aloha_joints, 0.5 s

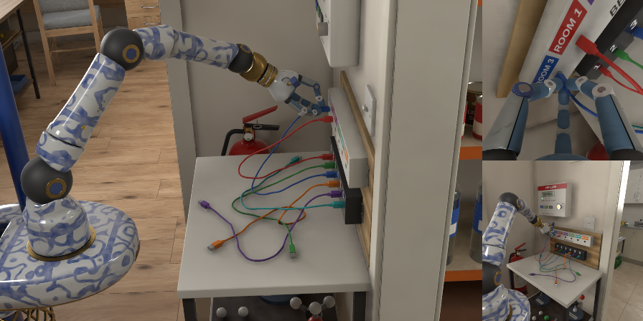R joints -38 37 -3 77 122 -32 77, 698 326 1076, 81 1 -58, -58 -2 -81, 7, tips 0 -9 145, 9 9 146, -10 8 146. Torso joints 513. Base. Camera 553 -1217 1763, -4 88 -48, 100 1 -6
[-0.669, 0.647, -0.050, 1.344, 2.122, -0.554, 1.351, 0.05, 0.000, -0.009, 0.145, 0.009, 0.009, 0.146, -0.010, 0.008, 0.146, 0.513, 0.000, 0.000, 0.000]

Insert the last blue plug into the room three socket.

[-0.640, 0.681, -0.033, 1.287, 2.138, -0.555, 1.312, 0.00, 0.000, -0.007, 0.144, 0.003, 0.002, 0.143, -0.005, 0.003, 0.143, 0.514, 0.000, 0.000, 0.000]
